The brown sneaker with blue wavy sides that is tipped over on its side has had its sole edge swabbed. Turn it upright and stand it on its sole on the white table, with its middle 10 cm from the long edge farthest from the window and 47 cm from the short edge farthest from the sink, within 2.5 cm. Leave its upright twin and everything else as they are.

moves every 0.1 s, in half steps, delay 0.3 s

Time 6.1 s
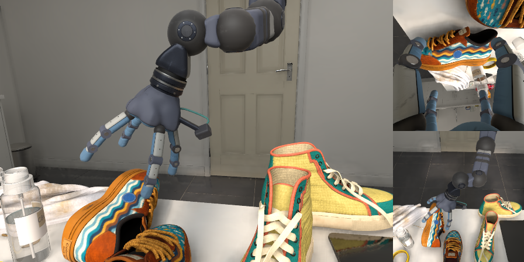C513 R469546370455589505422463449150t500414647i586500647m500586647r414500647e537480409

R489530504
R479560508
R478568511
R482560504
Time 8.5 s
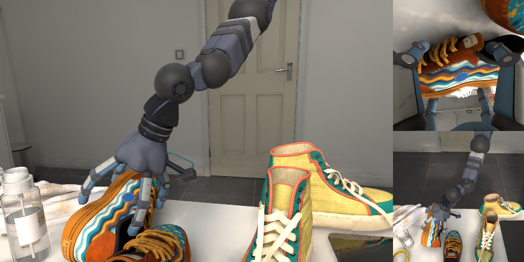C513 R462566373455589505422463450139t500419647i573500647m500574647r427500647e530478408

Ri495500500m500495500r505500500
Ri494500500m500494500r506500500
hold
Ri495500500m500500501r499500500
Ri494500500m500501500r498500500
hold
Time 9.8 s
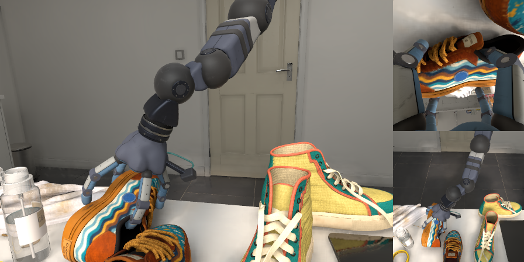C513 R462566372455589505422463450132t500420647i559500646m499568646r432501646e530478408

R500482498i458501489m501450491r548495491
R500462498i460502490r548494490
R500454502491506498500m502451491
R505454505481514496500
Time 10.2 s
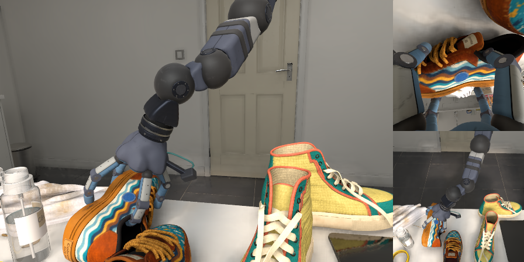C513 R462566373455589505422463450124t500425647i552499645m499564646r437504647e530478409

R510462508476518493500i460503490r547493490
R511474506476516493500
R507486503485510497500
hold
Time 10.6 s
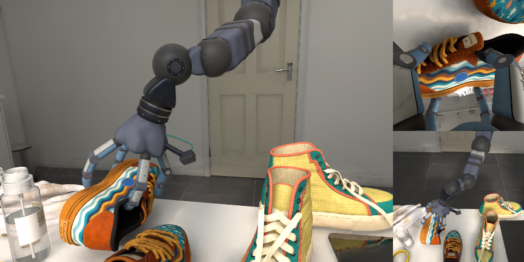C513 R463556373457590499418461459124t500424646i552499645m499564646r437503647e535483417

R499496496500500500500i461504490r547492490
hold
hold
R511494502485510495500
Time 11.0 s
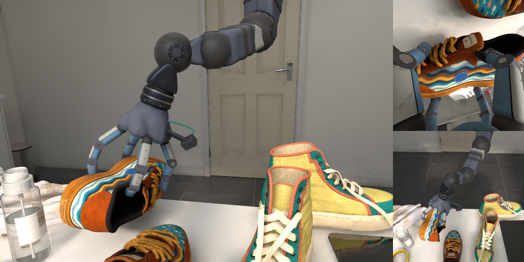C513 R465554374460591494414460468124t500424646i552499645m498564646r437503647e536485420

R521488504469522488500i461504490m503452491r547491490
R527488511465528487500
R524486507465526489500
R522486508467526489500
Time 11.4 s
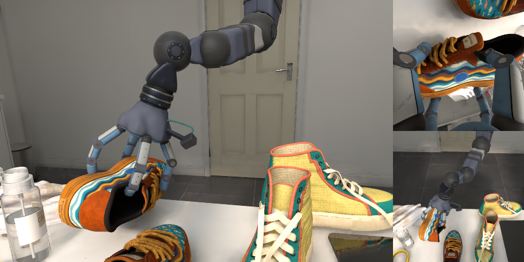C513 R466553373462592489412460475124t500424646i552500645m498564646r437503647e538487425

R521486510468526486500i461505490r547490490
R522488510466526487500
R523492513464528485500
R524498515462528484500
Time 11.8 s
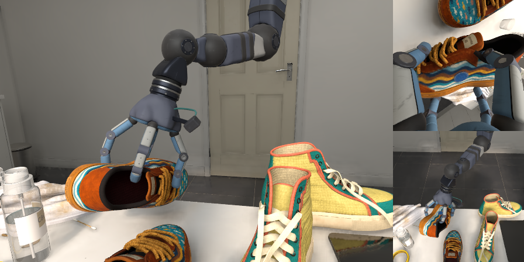C513 R472551375466590473406466504124t500424646i552500645m498564646r437502647e543491437

R522500518461528482500
R524504517461526480500m505452491r547489490
R522506518459526478500
R520508518459526478500
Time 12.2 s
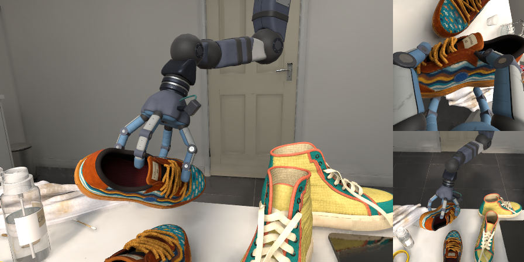C513 R476549377469584456407481531124t500424646i552500645m497564646r436502647e549492444

R521510520461524478500
R518512519461524480500
R518516517461524480500
R517524515461522480500
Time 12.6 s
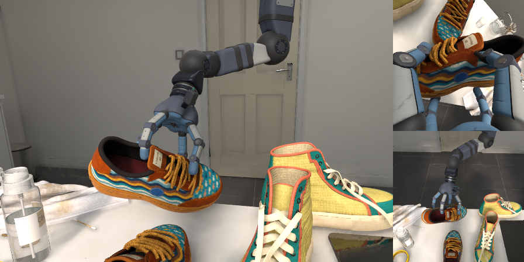C513 R481551381471573438415509551124t500424646i552500645m497564646r436502647e555493448

R515530513463522479500t499539499m507452491r547488490
R509542506466520483500
R508550500472516485500
R502546500484510491500
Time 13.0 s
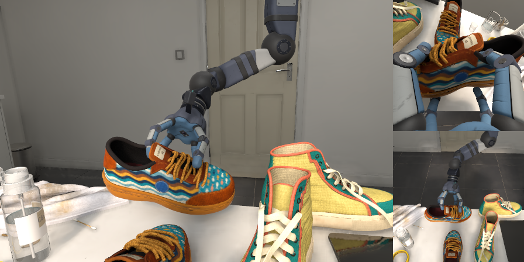C513 R485555384469557424428539558124t500424646i552500645m497564646r436502647e557493448

R500540500493504497500
R500530500
R500522500502500500500
R502514500
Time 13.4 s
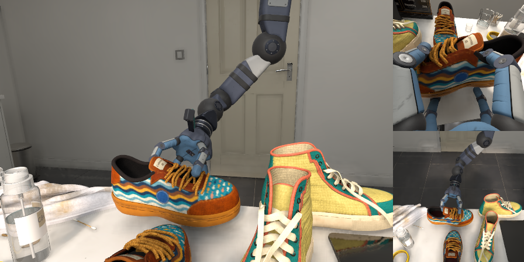C513 R486565384465546418439555557124t500424646i552500645m497564646r436502647e547492449

R500508500t499539500m508452491r547487490
R500506502
hold
R500498500t499539500i462505491r547486490
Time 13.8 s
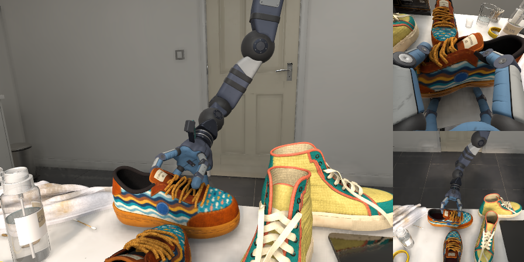C513 R487569384465546419439554558124t500424646i552500645m497564646r436502647e542491449

Rt499539500
Rt499539500
R500500498t499530502i470503495m506463496r539493495
Rt499510502i489501500m502487501r513497501
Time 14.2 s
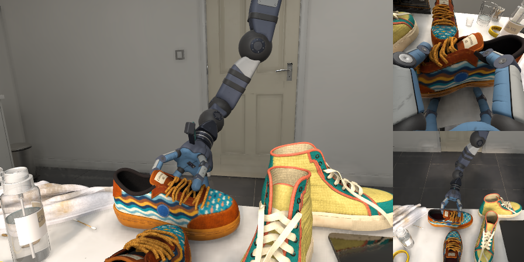C513 R487570384465546419439554558124t500424646i552500645m497564646r436502647e542491449

R500496500t500499500i499500500m500500501r500500501
R500496500502500500500i499500500m500501500
R502496498506500499500i499500500r501500500
R501498496510500498500t500499500m501500500r501500500
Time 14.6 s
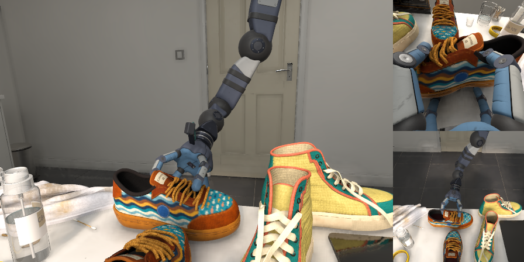C513 R486570384465547419439554558126t500423646i554500646m497565647r435502647e542491449

R500496498512500498500t500497500i500501500m501502500r499499500
R500496498514500497500i506500500m502506500r495498500
R502496498514500497500t500498500i515499500m504510500r490497500
R500494500516500497500t500498500i523499499m505514499r486497499
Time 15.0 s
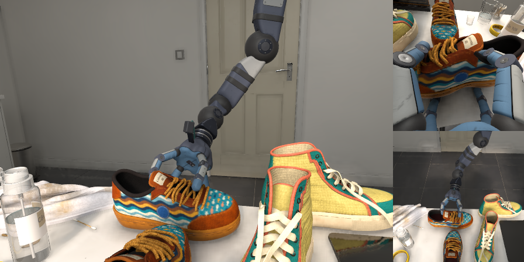C513 R486569383466551421440552560130t500421646i556501646m496567646r432503647e548492448

R500496502516500497500t500496501i521499500m503513500r483497499
R503498503516500497500t500495501i517500500m500510500r481498497
R504498507516500497500i510500500r483499496
R507498515514500497500t500499500r484501494
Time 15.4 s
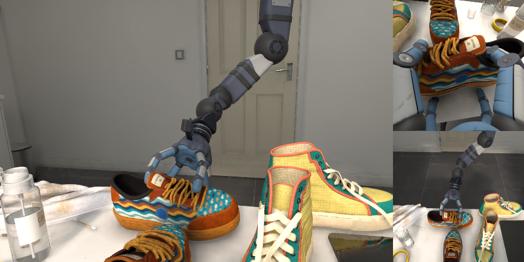C513 R486568383467561428441546566145t500418646i572500646m500579646r423500647e554493448

R509498523510500498500r489503495
R509488531508500498500
R508474537506500499500r497503498
R509458543504508499500r506501502
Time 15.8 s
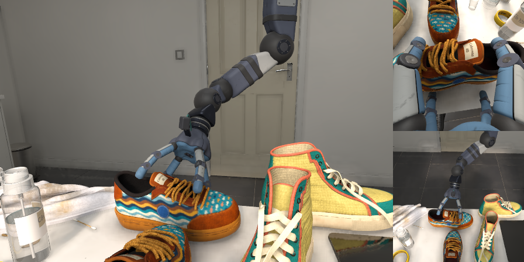C513 R487568386468569434442541570150t500414647i586500646m500587646r408497645e558493449

R508444549504514499500r509501503
R511430551504518499500r508500503
R506422548504518499500r505500502
R506428540502518500500
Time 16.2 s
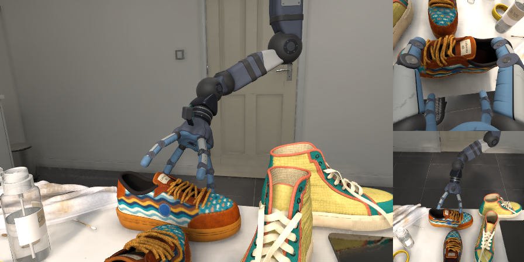C513 R489561395467572439445538574150t500414646i586500646m500587646r407500644e567492448

R502438530500518500500
R503464516
hold
R498498500500500500500
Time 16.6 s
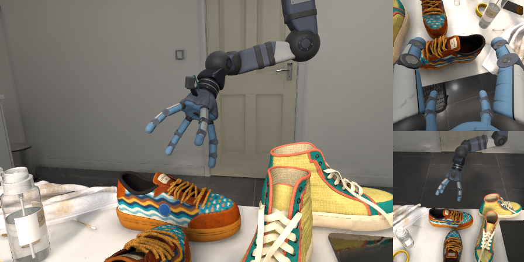C513 R490545405459573446456536582150t500414646i586500646m500587646r414500646e575491445

hold
hold
hold
hold
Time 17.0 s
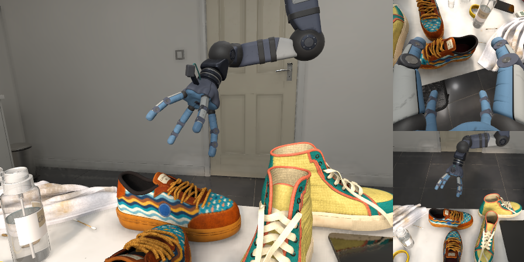C513 R491542406458573447459537583150t500414646i586500646m500587646r414500647e575491445

hold
hold
hold
hold
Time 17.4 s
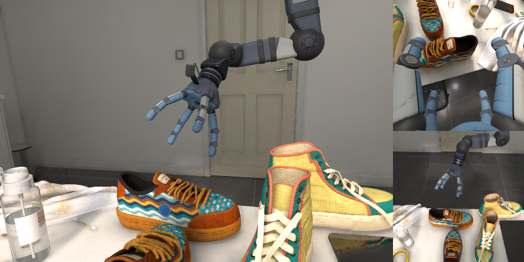C513 R490542406458573447458537583150t500414646i586500646m500587646r414500647e575491445

hold
hold
hold
hold
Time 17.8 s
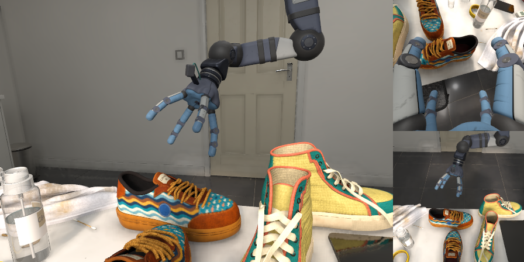C513 R490542406458573447458537583150t500414646i586500646m500587646r414500647e575491445

done
